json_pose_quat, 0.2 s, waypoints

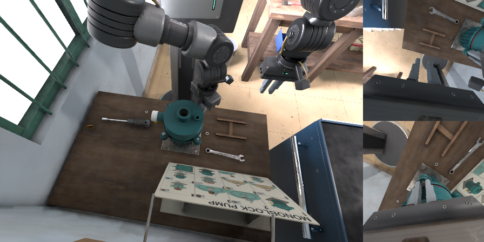R 413 51 164, 0 0 -100, 80 59 0, 12. L 408 259 282, 0 0 -100, -11 -99 0, 19. Base. Camera 770 -37 758, -45 1 -89, -1 100 1
{"right": {"position": [0.413, 0.051, 0.164], "rotation": [0.001, -0.451, -0.893, 0.000], "gripper": 0.012}, "left": {"position": [0.408, 0.259, 0.282], "rotation": [0.002, 0.999, -0.053, -0.002], "gripper": 0.019}, "base": [0.000, 0.000, 0.000]}

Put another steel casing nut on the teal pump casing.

{"right": {"rotation": [0.002, -0.451, -0.893, -0.001], "gripper": 0.000}}
